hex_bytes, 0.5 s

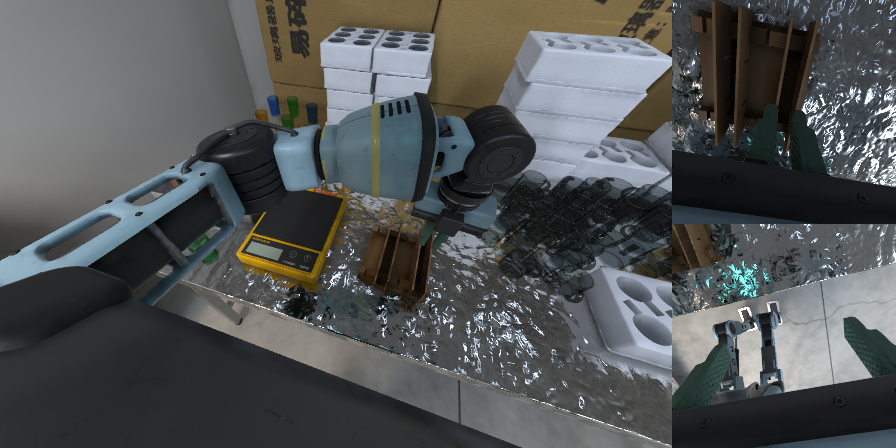R 303 149 28, 0 100 0, 95 0 -31, 110. L 184 363 245, -1 100 1, 92 2 -40, 14. Base. Head 18 52. Camera 472, 0 79 62, 100 0 0

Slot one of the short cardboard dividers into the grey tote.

8008008008008008000007FF8C289C7F57FC76AE00800800800800800
